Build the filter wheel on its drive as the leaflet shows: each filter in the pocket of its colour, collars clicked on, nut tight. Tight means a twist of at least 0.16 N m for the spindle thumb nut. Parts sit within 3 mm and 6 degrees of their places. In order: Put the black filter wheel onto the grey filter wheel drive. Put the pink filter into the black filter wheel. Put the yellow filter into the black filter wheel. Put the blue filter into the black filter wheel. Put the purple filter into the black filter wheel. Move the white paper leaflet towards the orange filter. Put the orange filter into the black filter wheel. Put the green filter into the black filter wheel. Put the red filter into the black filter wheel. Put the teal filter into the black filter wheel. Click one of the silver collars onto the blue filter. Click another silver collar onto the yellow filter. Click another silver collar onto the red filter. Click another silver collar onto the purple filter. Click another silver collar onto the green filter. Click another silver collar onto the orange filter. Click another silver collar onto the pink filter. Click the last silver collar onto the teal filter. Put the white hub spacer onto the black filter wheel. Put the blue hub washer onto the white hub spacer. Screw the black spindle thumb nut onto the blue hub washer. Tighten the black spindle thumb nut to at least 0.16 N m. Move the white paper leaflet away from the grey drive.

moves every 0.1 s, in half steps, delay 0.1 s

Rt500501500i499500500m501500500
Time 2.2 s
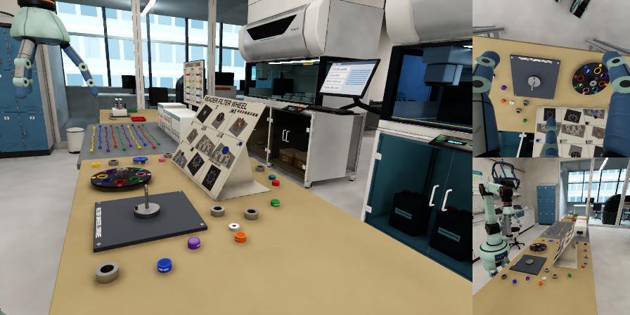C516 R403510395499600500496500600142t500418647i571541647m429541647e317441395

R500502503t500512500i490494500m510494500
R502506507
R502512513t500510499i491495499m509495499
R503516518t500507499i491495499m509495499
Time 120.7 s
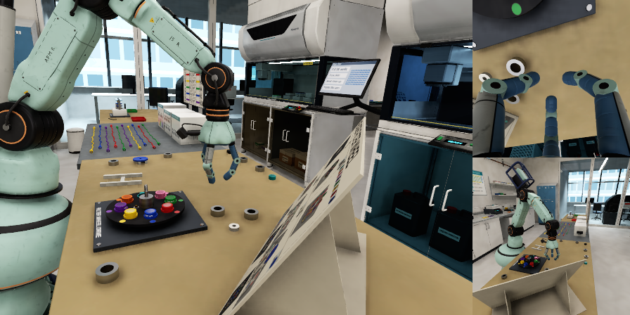C516 R490564426499600499534501594038t500473646i523513646m477513646e416454433

R569506576501496498500
R569506576501496498500
R571506576501496498500
R571506576501496498500
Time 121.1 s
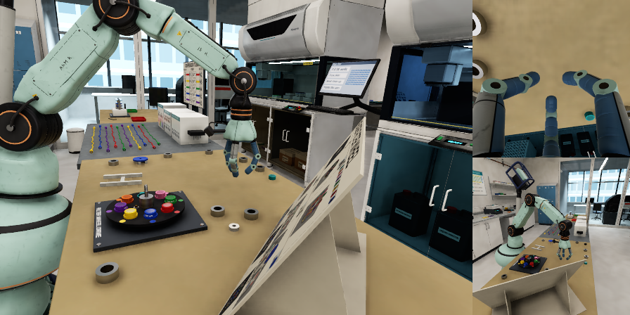C516 R506565443499600499531501595038t500473646i523513646m477513646e427462439

R569506576501496498500
R569506576501496498500
R569506576501496498500
R565506571501496498500
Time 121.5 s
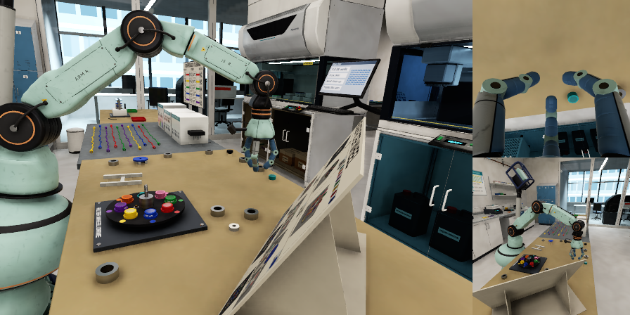C516 R521566460499600499529501596038t500473646i523513646m477513646e439476445

R559506563
R547504549
R532502536
R520502523
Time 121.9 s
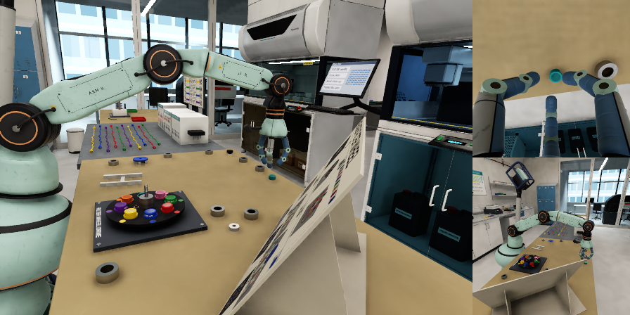C516 R533567473499600499527501596038t500473646i523513646m477513646e449494451

R509502508
hold
hold
hold
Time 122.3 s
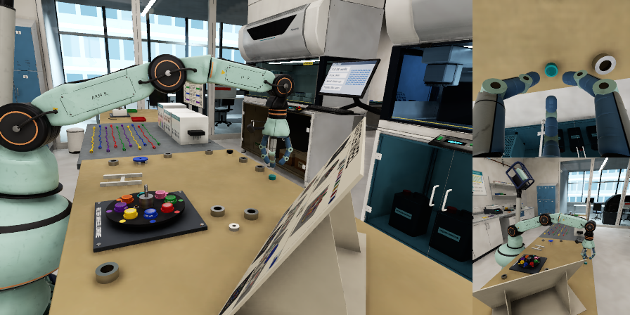C516 R535568474500600499527501596038t500473646i523513646m477513646e451500452

R500516500
R500532500503498500500
R500544500
R500546500
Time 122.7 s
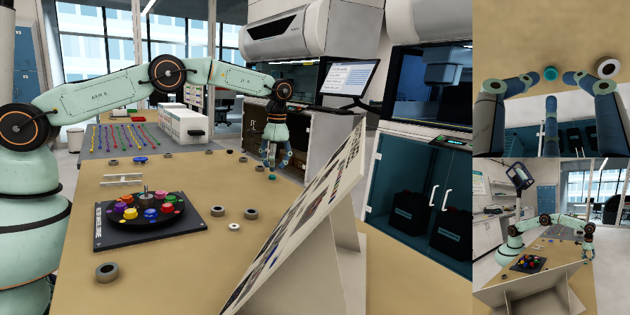C516 R535572474500600500526500596038t500473646i523513646m477513646e451500452

R500538500
R500526500
R500516500
hold
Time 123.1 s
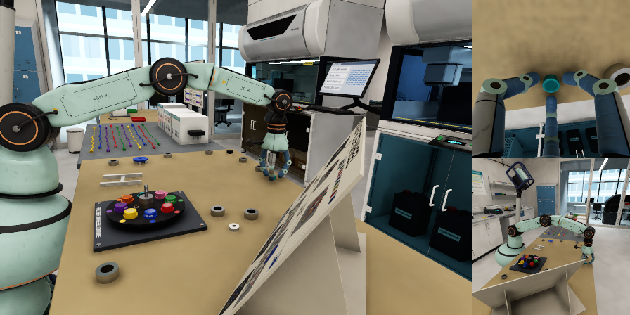C516 R535580474500600501526499596038t500473646i523513646m477513646e452502452

hold
Rt500504500i496498500m503498500
hold
Rt500504500i496498500m503498500
Rt500504500i496498500m504498500
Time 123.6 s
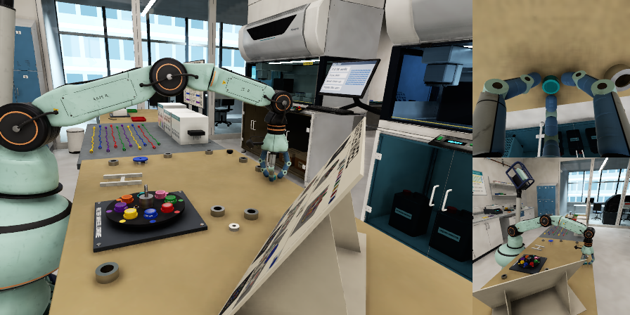C516 R535580474500600501526499596032t500476646i521512646m479512646e452502453

Rt500504500i496498500
Rt500504500i496498500m504498500
Rt500504500i496498500m504498500
Rt500499500i500499500m504498500
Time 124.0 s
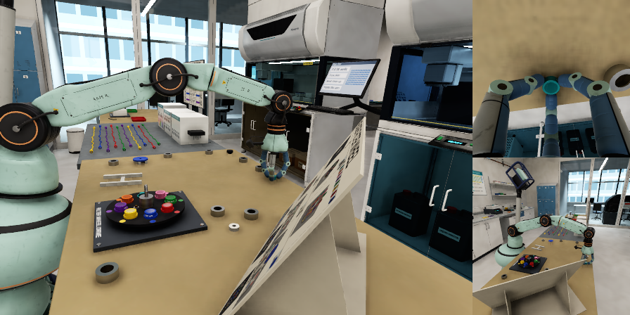C516 R535580474500600501526499596024t500480646i516510647m483510646e452502453

Rt500501499i499499499m501499499
Rt500505498i493496497m505497497
Rt500510496i488493494m510494495
Rt500511495i486492492m512493493
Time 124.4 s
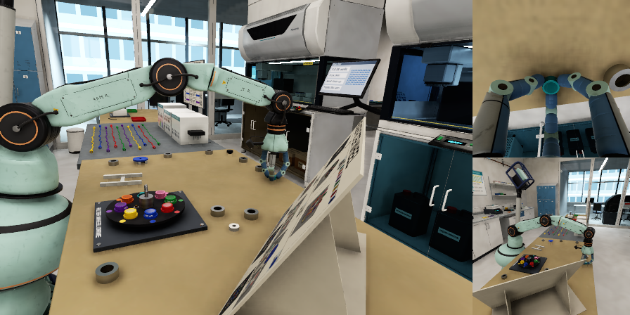C516 R535580474500600501526499596021t500481646i516509647m484509646e452502453

R498496499i487492493
R497484497m512493494
R491470495
R472464481
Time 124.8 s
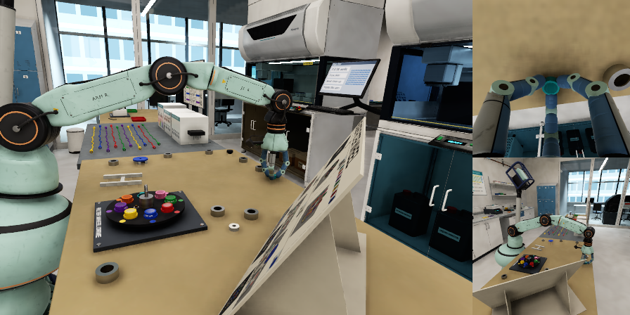C516 R535579474500600501526499596019t500482646i515509646m485509645e452501452

R447466464
R427474449500498500500
R417482443499496502500
R413488442499496502500
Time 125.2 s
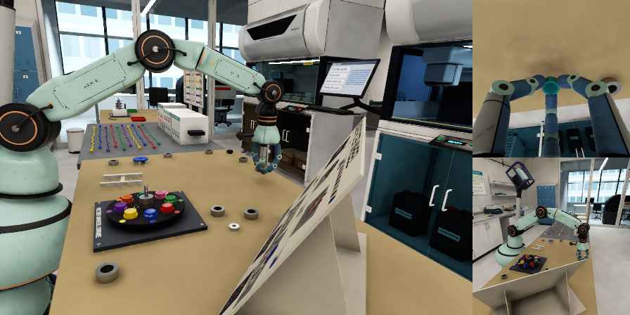C516 R524572467501600501526499597019t500482646i515509646m485509646e443483449

R414492443499496502500
R414492443499496502500
R413492442499496502500
R413492442499496502500
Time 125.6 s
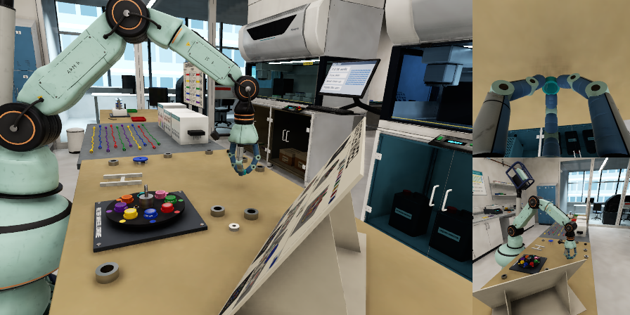C516 R505570455501600501523499597019t500482646i515509646m485509646e429465444

R414492440499496502500
R415492442499496502500
R413492442499496502500
R413492442499496502500
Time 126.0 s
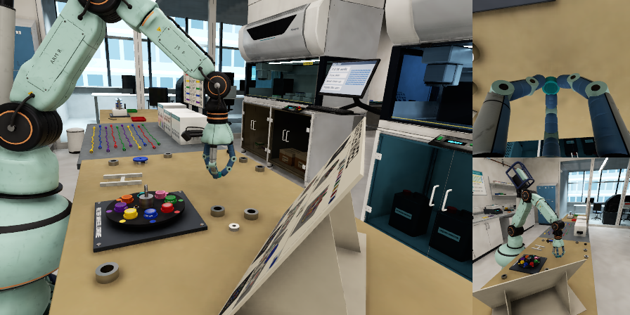C516 R486568442501600500520499598019t500482646i515509646m485509646e415454439

R414490440499494502500
R415490442
R415492442500496503500
R415494442497496503500
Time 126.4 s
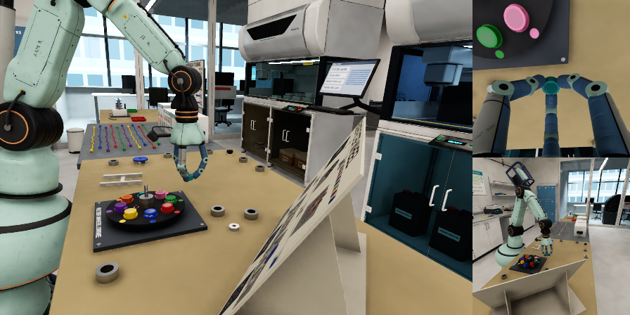C516 R466566429501600501516499599019t500482646i515509646m485509646e400447435

R417496443497496503500
R425502450
R436512457
R461522471
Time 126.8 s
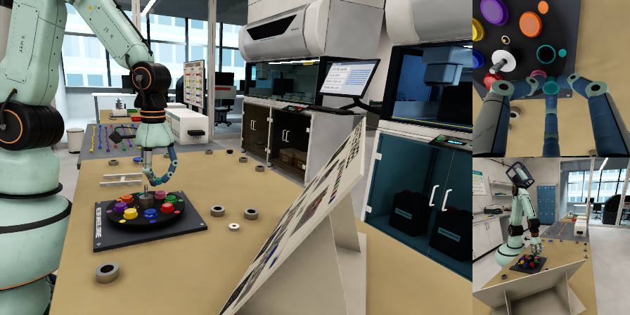C516 R448566417501600501514499599019t500482646i515509646m485509646e387443434

R482526487
R495518496
hold
R500500500i488491493m511493494
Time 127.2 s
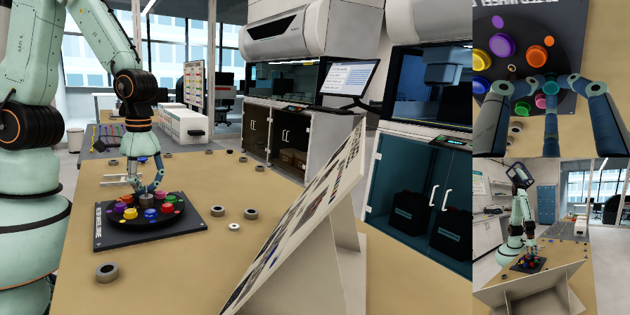C516 R442570413500600500514500599019t500482646i515509646m485509646e387443434

hold
hold
R500504500
R500508500
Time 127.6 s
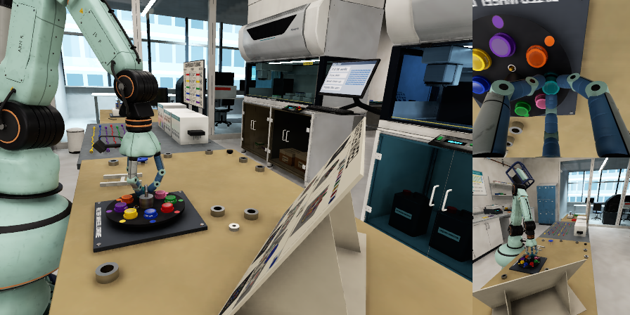C516 R442570413500600500514500599019t500482646i515509646m485509646e388443434

R500508500
R500508500
hold
hold
